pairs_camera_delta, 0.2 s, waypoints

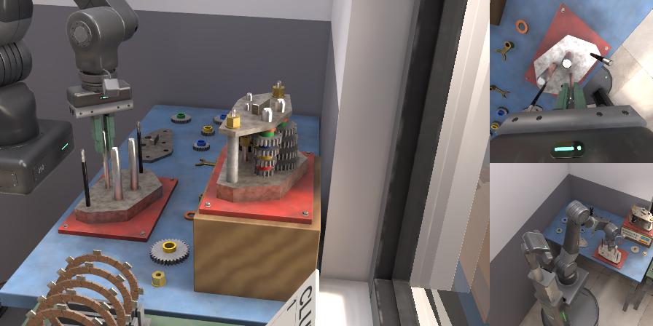R -274 -33 1053, -3 90 43, -84 21 -51, 9. Base. Camera 566, 3 -90 -44

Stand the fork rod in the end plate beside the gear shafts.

position x=+0 y=+5 z=+3 rotation rx=-0.1 ry=+0.0 rz=+0.0 grip=-9 | base forward=+0 left=+0 turn_left=+0.0
